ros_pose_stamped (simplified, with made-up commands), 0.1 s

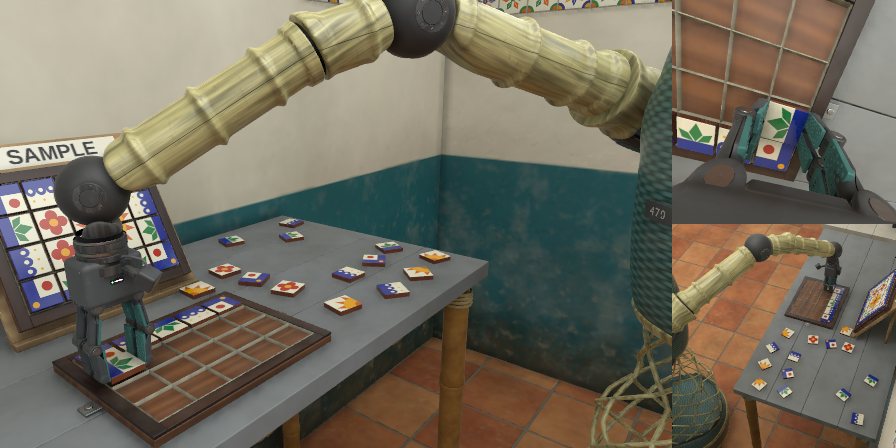R 968 16 41, 0 0 -100, 70 72 0, 49. Base. Camera 722 671 410, -8 -96 -28, -100 9 -1
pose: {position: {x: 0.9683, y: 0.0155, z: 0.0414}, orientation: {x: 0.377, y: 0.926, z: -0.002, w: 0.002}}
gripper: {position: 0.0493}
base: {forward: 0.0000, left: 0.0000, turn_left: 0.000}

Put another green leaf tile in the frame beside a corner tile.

pose: {position: {x: 0.9676, y: 0.0158, z: 0.0370}, orientation: {x: 0.377, y: 0.926, z: -0.001, w: 0.002}}
gripper: {position: 0.0415}
